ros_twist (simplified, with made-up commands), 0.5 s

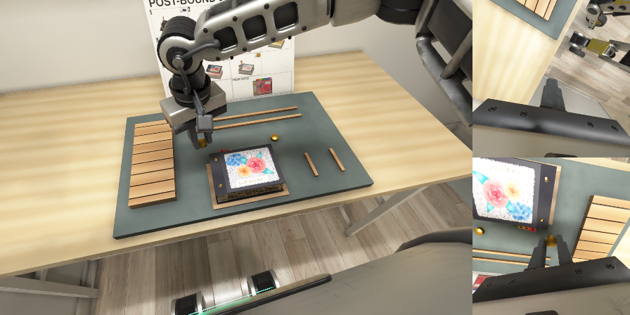R 427 -26 885, 0 0 -100, -32 95 0, 21. L 280 270 1000, 0 0 -100, -98 -21 0, 0. Base. Head -15 54. Camera 110 -19 1247, 56 -15 -81, -26 -96 0

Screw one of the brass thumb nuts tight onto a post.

right_twist: {linear: {x: -0.057, y: -0.039, z: -0.022}, angular: {x: 0.01, y: 0.00, z: 1.16}}
right_gripper: {position: 0.000}
left_twist: {linear: {x: 0.000, y: 0.000, z: 0.000}, angular: {x: 0.00, y: 0.00, z: 0.00}}
left_gripper: {position: 0.000}
cmd_vel: {linear: {x: 0.000, y: 0.000}, angular: {z: 0.000}}
head: {pan: 0.00, tilt: 0.00}
